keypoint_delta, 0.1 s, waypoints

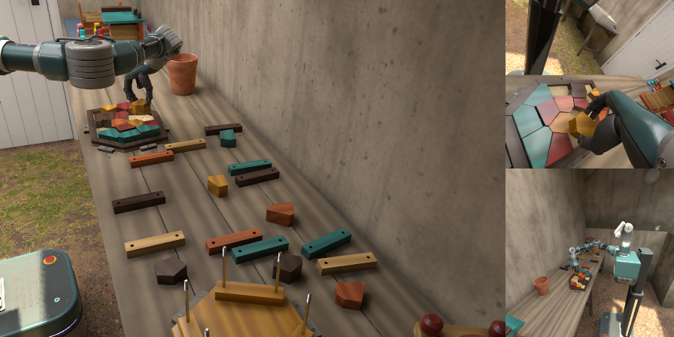R -330 521 1226, 0 100 0, -91 0 41, 37, tips 15 17 124, 24 70 125, 6 69 125, -10 43 56, -22 41 51. Base. Camera 625, 3 52 85, 100 -5 0

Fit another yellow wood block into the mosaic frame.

R467504515491501519509501481t501511498i499495499m500496498r500499500l500500500 B500500500
